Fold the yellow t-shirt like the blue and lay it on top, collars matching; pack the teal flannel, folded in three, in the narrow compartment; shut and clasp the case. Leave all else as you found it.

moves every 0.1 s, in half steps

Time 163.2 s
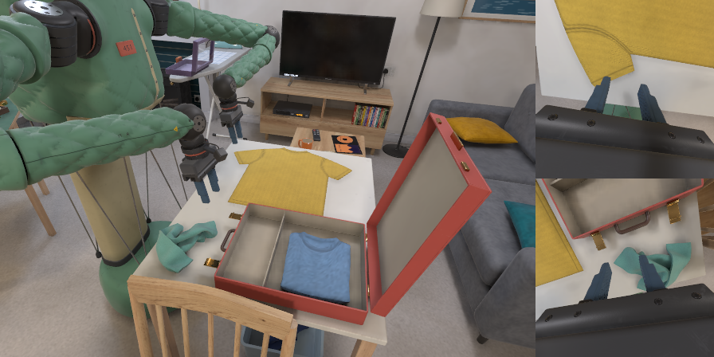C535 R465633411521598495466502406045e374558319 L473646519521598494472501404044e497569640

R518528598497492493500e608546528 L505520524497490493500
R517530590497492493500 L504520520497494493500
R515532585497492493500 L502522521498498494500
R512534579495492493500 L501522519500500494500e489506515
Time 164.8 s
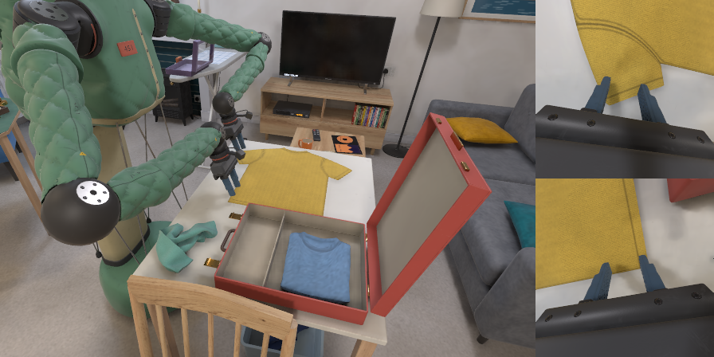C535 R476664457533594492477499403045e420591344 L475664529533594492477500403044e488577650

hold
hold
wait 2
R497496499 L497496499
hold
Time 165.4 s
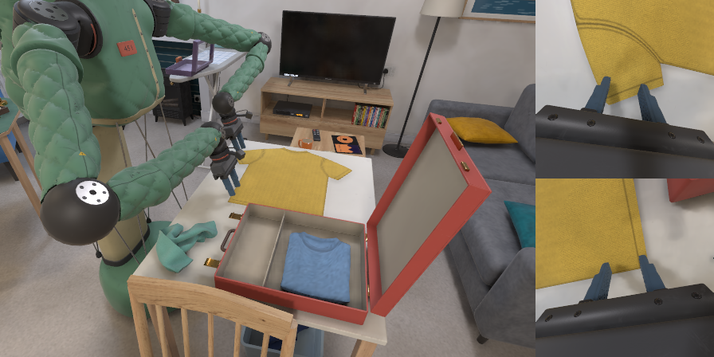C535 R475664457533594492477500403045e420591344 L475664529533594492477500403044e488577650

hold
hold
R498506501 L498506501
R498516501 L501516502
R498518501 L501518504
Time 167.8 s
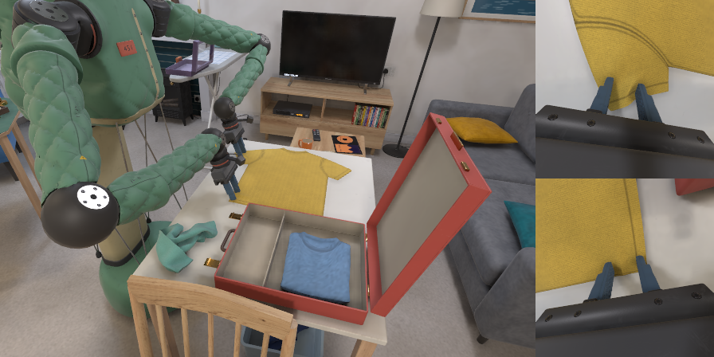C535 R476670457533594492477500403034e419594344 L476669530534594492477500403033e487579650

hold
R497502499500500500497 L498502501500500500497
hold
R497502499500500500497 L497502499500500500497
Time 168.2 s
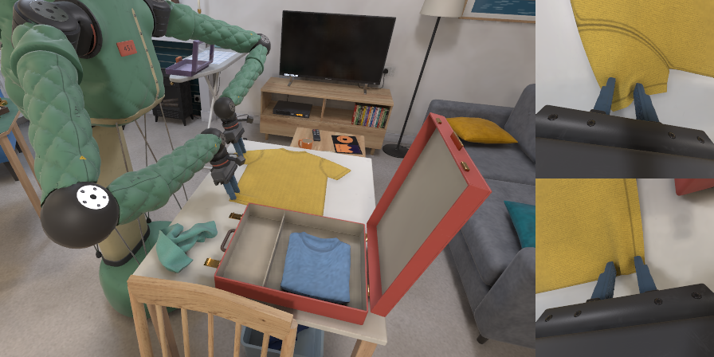C535 R476670457533594492477500403028e419594344 L476669530534594492477500403027e487579650

hold
R498502501500500500497 L498504501500500500497
R498502501500500500493 L498504501500500500493
R499502498500500500493 L498502501500500500493
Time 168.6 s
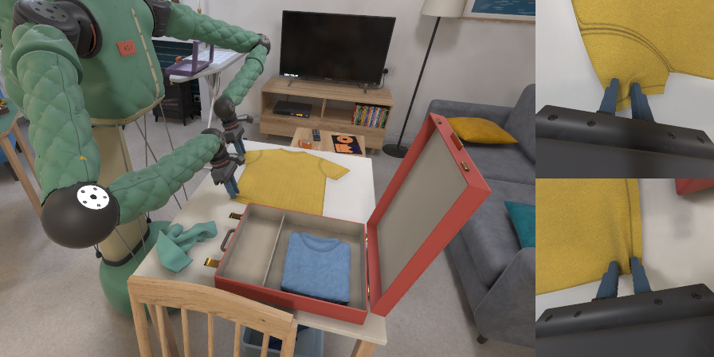C535 R476670457534594492477500403018e419594345 L476669530534594492477500403018e487579650

R499502498500500500493 L497502499501500502493
R499502498500500500493 L498504501501500502493
R497502499500500500495 L498502501500500500495
R497502499500500500496 L498502501500500500496
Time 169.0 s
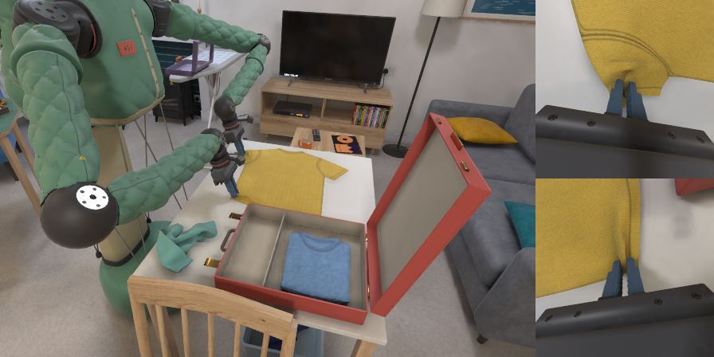C535 R476670457534594492478500403006e419594344 L476669530533594492477500403005e487579650

R497502499500500500497 L498504501500500500497
R497502499500500500497
L496502501500500500497
hold
hold
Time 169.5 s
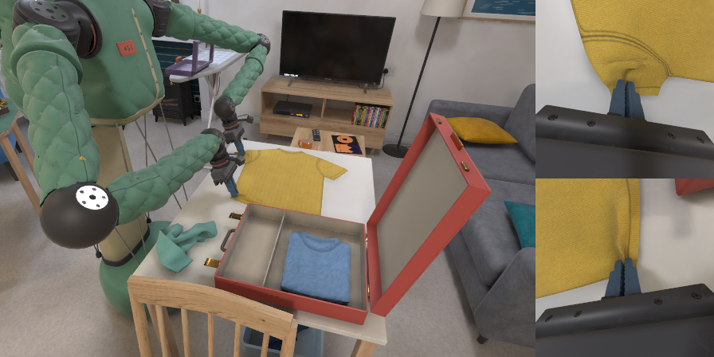C535 R476669457534594492478500403004e418594344 L476669530533594491477499403003e487579650

R503494501500500506504 L503488497502500506504
R505486502502500514500e521484504 L509474494505500513500e518470491
R508480503503502518500e523478504 L515464494505500517500e520460492
R508478503505500517500e521480504 L519458493503500518500e517458493
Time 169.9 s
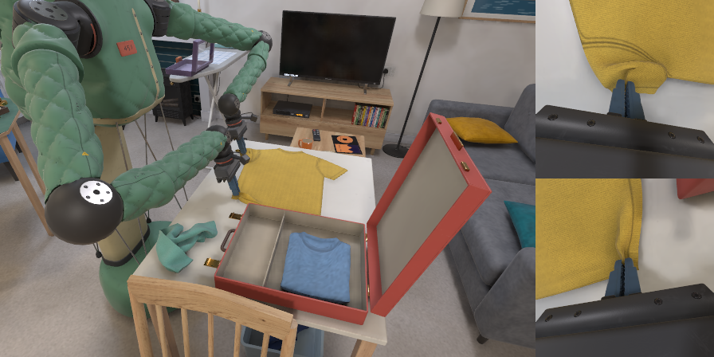C535 R477667458526596494477500403004e421591345 L479665529526596494477500403003e489574649

R509476505505500517500 L520454490504500520500
R512474504504500520500 L523452488506500521500
R514476503505500524500 L528452489506500521500
R517478504505500524500 L532454487505500524500
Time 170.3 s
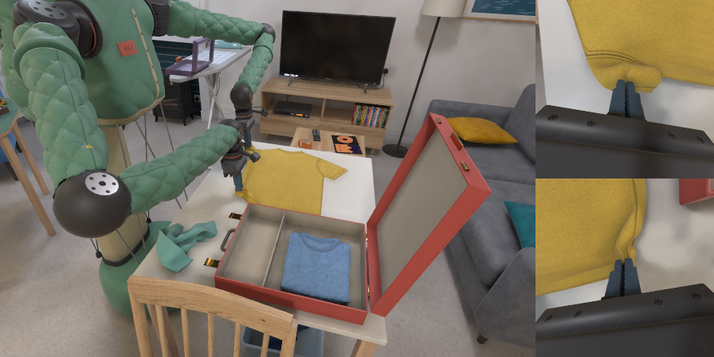C535 R480663458511599497477500403004e425588346 L484656527511599497477500403003e492566648

R517478506505500524500 L537458485506500526500
R517478504506500526500 L539460484506500526500
R521480498506500526500 L543466485506500526500e524474473
R520484496506500526500 L547470488506500526500e523478471
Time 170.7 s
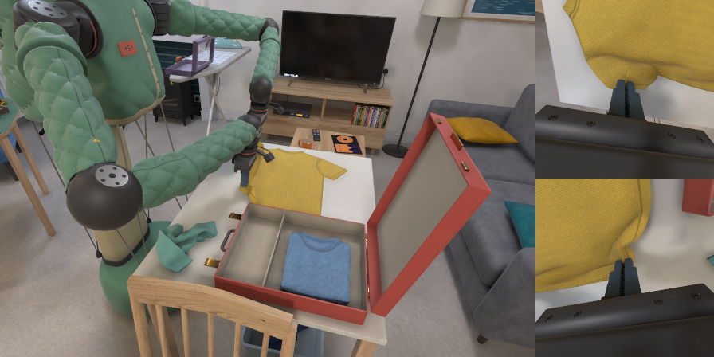C535 R484659459492600502477500403004e430585348 L493648524492600502477500403003e496559644

R520486496507500527500 L549476489507500527500e523486467
R522490496507500527500 L551484488505500528500
R524494495507500527500 L553494487507500527500
R524498495507500527500 L553502487507500527500
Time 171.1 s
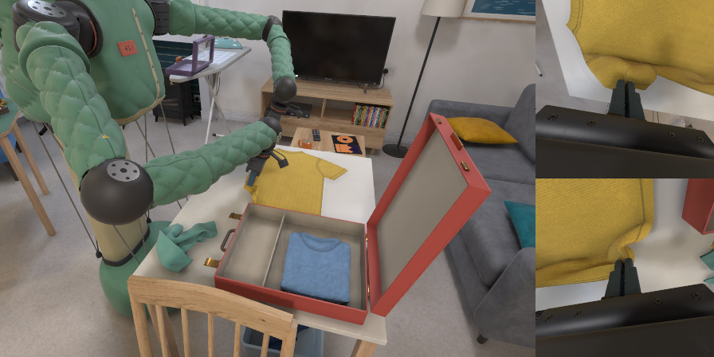C535 R489657458472596507477500403004e435585351 L504645521472596506477500403003e501558637

R522502496505500528500 L549510489506500526500
R519506494505500528500e532508530 L549516489506500526500
R517508495506500526500 L546522490506500526500
R519510494506500526500 L543528489506500526500
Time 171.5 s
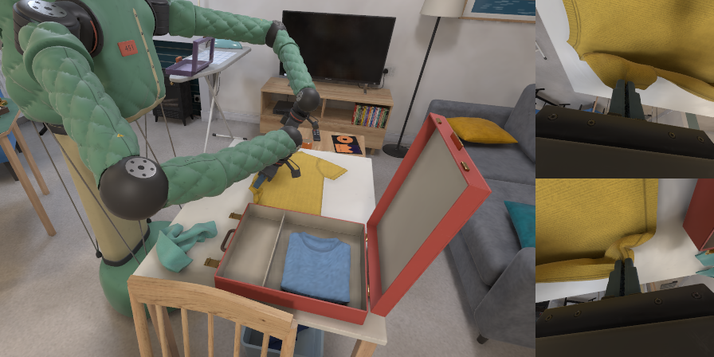C535 R494658457453588511477500403004e440586356 L515648518453588511477500403003e505562628

R516514496505500524500 L537532490505500524500
R514514497505500524500 L535534490504500522500
R511516496504500522500 L529536493506500521500e519534434
R510516498504500520500 L526538494506500521500e516536433
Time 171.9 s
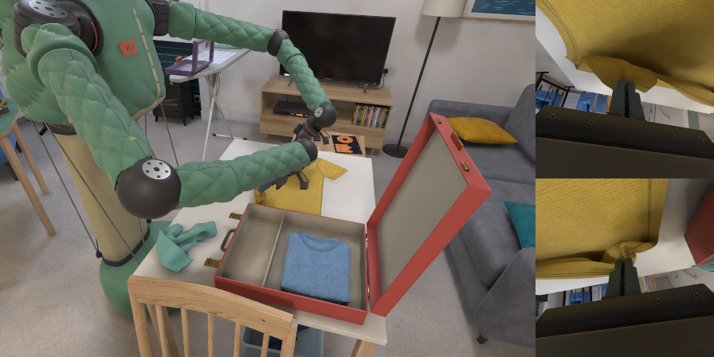C535 R498662456438577515477500403004e444590361 L523656516438577514478500403003e508569617

R509516496503500518500 L524534495505502517500e513538436
R508514499503500518500 L518534497503502518500e508542441
R504514500505500517500 L514532497504500516500e507538443
R504510499503500514500 L512528497503500514500e506534446
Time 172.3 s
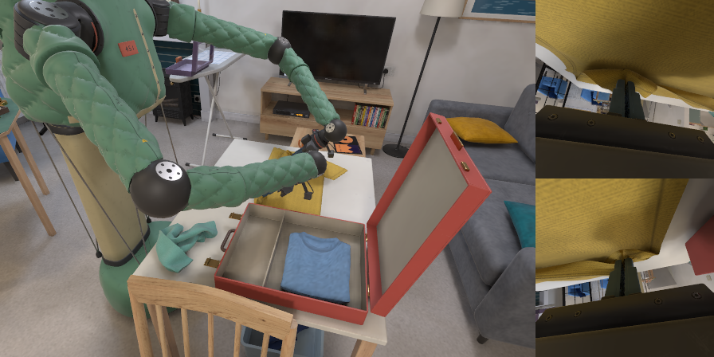C535 R500665456428567517477500403004e447594366 L528664515428567517477500403003e510575607

R500506500501500508500 L506518498
L500504500501500502500
L498496501
hold
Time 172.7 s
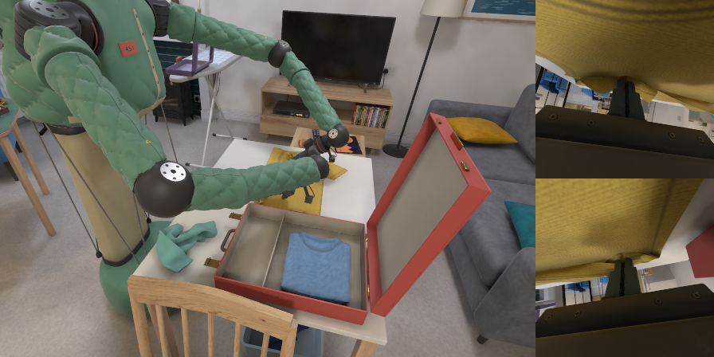C535 R500666456425564517477500403004e448595368 L529666515426565517477500403003e510577604

R497500499
hold
hold
R501494497503500507500e518498519 L502494499501500508500
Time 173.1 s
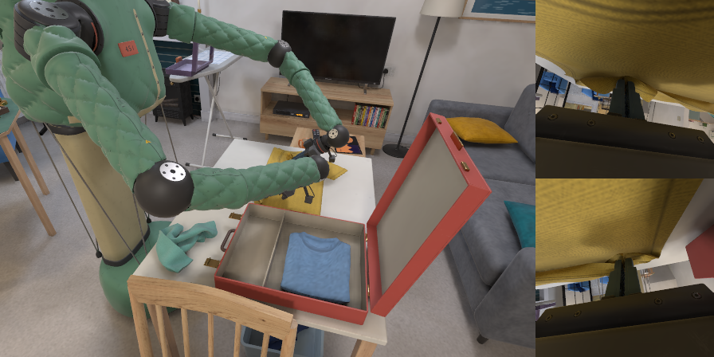C535 R500666455425564517477500403004e448595368 L529666515426565517477500403003e510577604

R504490494504500516500e528492526 L504490499504500516500
R508488493503500518500e529492529 L504488499505500517500
R507490495504500516500e526494528 L504488499502500516500
R503490497504500509500e520498522 L500492500502500510500
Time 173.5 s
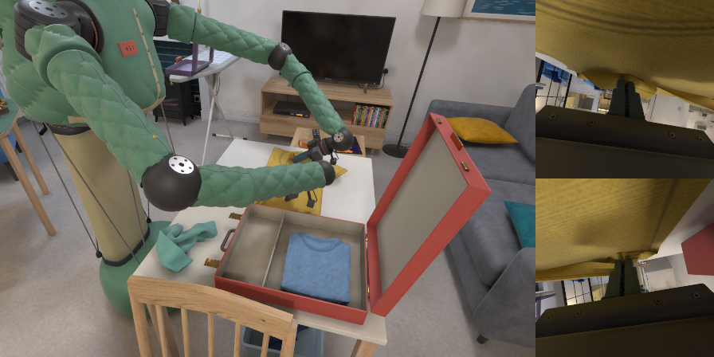C535 R502665454418554519477500403004e451592371 L531665514418555519477499403003e510579599

hold
hold
hold
R498498501
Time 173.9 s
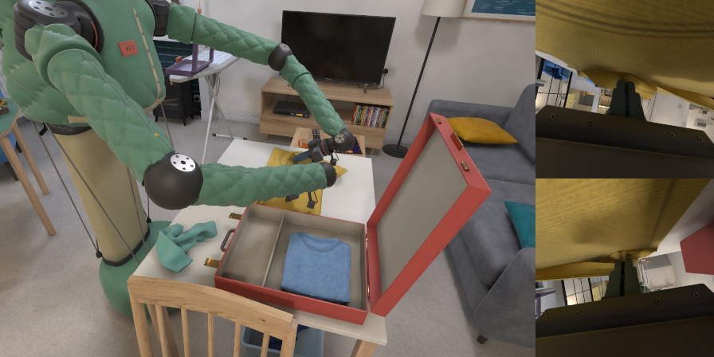C535 R502664454418553520477500403004e452592371 L530664515418553519477500403003e510579599

hold
hold
R498500501 L498498501
hold
R496498501
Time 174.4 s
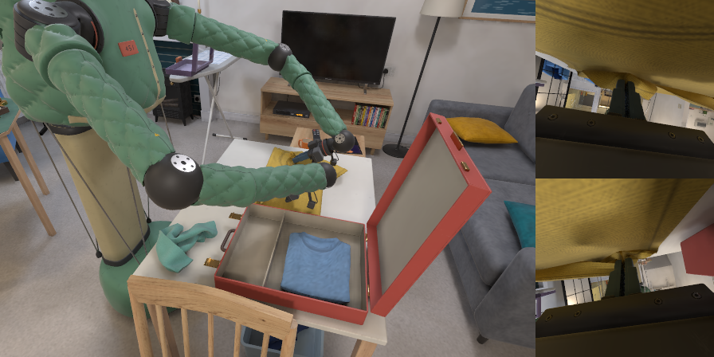C535 R502665454418553520477500403004e452592371 L531665515418553519477500403003e510579599

hold
hold
R498498501498500501537 L498498501500500500537
hold
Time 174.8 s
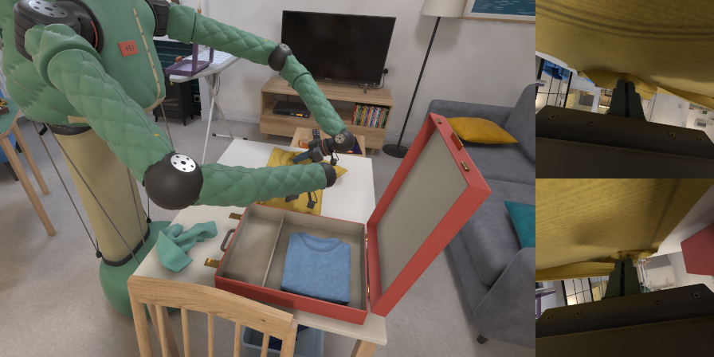C535 R502665454417553520477500403004e452592371 L531665515418553519477500403007e510579599

hold
hold
hold
hold
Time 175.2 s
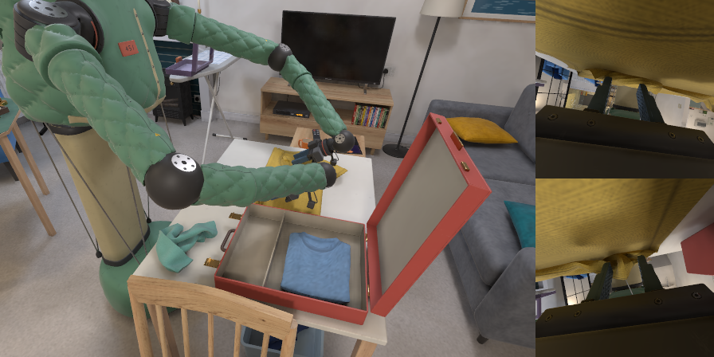C535 R502665454417553519477500403041e452592371 L531665515418553519477500403040e510580599

R504492499500500496500e516492513 L504494499499500498500
R514488497499500492500e526470511 L514488497499500492500
R526480494497500488500e528460510 L524482495497500488500
R532478494496500484500e521470509 L530478494496500484500
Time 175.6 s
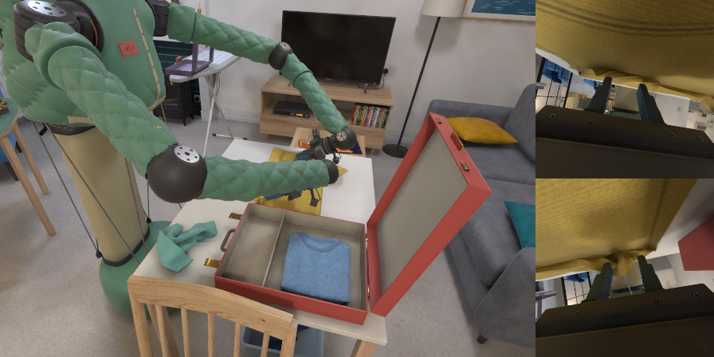C535 R505663453420557519477500403041e455586371 L534663514420557518477500403040e511578599

R537474491496500480500e518474508 L536474492496500480500
R541474490496500478500 L536472492496500478500
R547470488495500476500 L537470491496500478500
R545472488496500478500 L537470491496500478500
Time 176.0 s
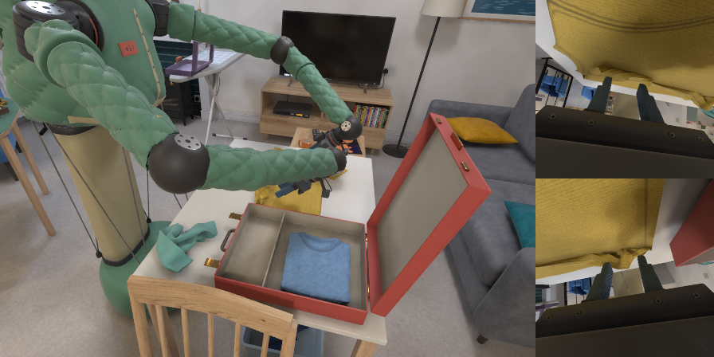C535 R514658451430569517477500403041e456579369 L542658512430569516477500403040e512572600

R546472490496500478500 L535472490496500478500
R542476492494500481500 L531476492494500481500
R539478491495500483500 L527478493495500483500
R533480491496500484500 L522482496496500484500e506488487
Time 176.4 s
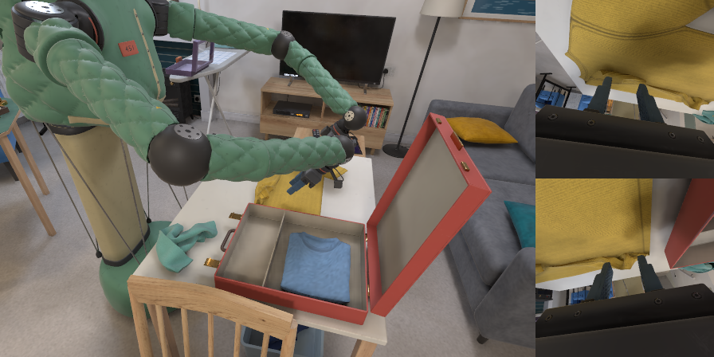C535 R524653449440579514477500403041e458574369 L549653510440579514477500403040e513567602

R522486496498500490500 L514484498497500488500e507490484
hold
R500496500499500498500
hold
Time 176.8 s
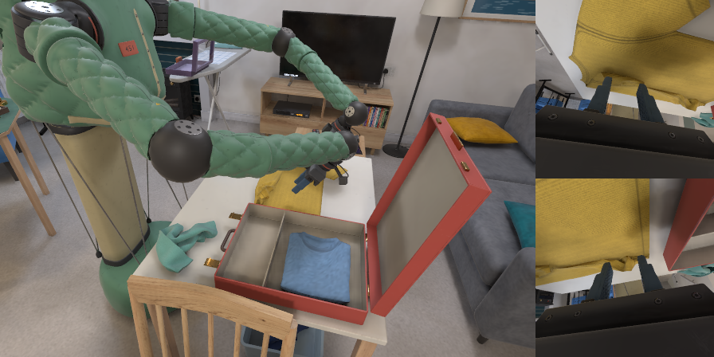C535 R527652448444582513477500403041e458573369 L551652510444582513477500403040e513564603

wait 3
R496496500 L497496499
hold
hold
R498496501
hold
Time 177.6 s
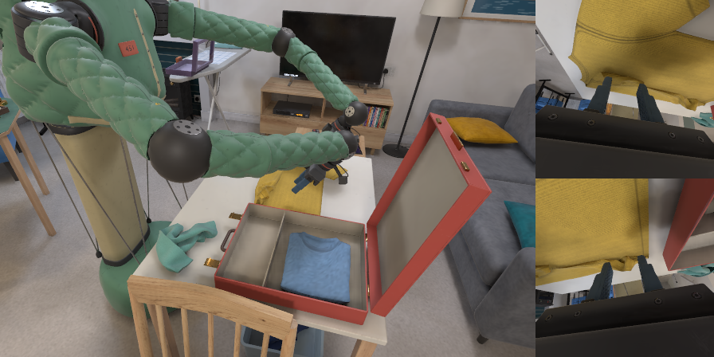C535 R527652448444582513477500403041e458573368 L551651510444582513477500403040e513564603

R498496501500498500495 L496498501500502500495
R494498500501492497500 L493498503497508499500
R490498502504488494500 L488498503497512497500
R486498503506484493500e505500507 L485498506494516496500
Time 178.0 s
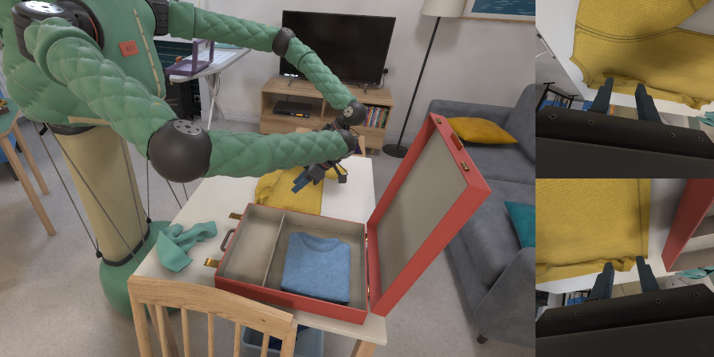C535 R526652448445583511482501402036e458573368 L550652510445583514473498404035e513564603

R484498502505480491500 L483500505491520495500
R484498502503478492500 L483500505491522495500
R483500505505476491500 L481500506491524495500
R483500505507474491500 L480500508491526493500
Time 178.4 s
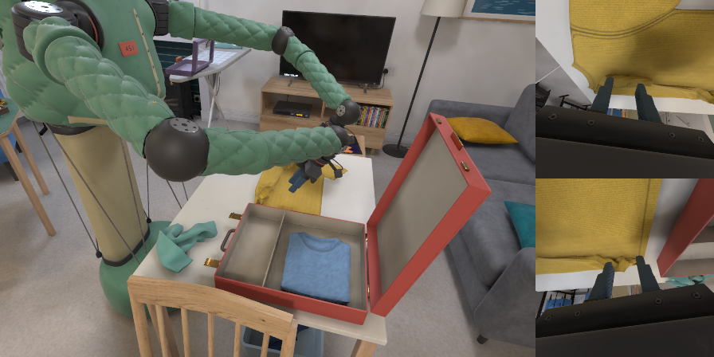C535 R523652449449586506498506400036e457571367 L547652511451586517457494410035e512563606

R480500504506474489500 L478502509491526493500
R477500503506472489500 L477502507488528492500e501496502
R477500503506470489500 L477500507488530492500e500496504
R478500504506468489500 L475500508488532492500
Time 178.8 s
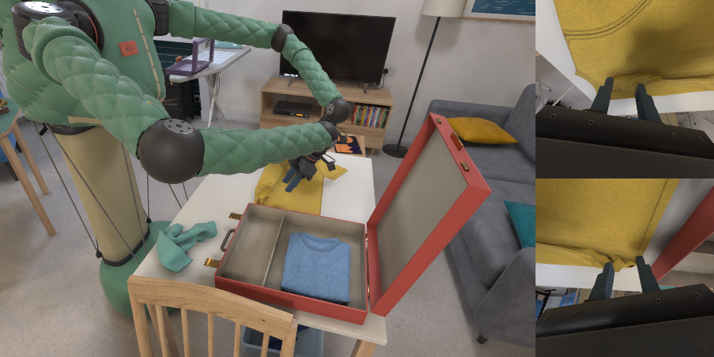C535 R519652450456590500520510402036e455571364 L542653513460590519439490422035e511561611

R478500504508468488500e500498500 L474502510489532494500
R478500504508468488500 L474502510488532492500
R478500504508466488500 L475502508488534492500
R476500505507466486500 L473502509488534492500
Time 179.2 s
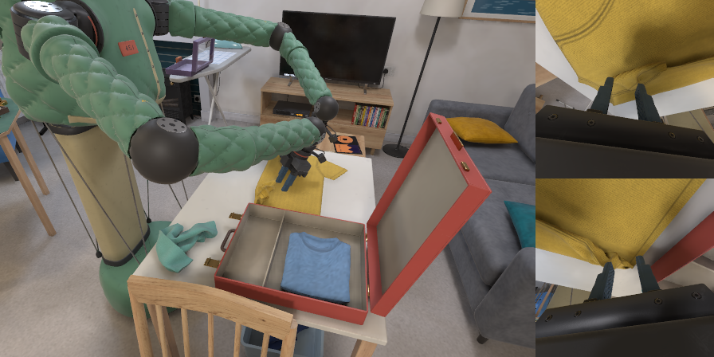C535 R515653451464593495544512411036e453569362 L537654515470593520421488440035e510561616

R475500503507466486500 L473502509486534493500
R475500503508466488500 L471502509486534493500
R476500505508466488500 L473502509488534492500
R476500505508466488500e492498490 L473502509488534492500
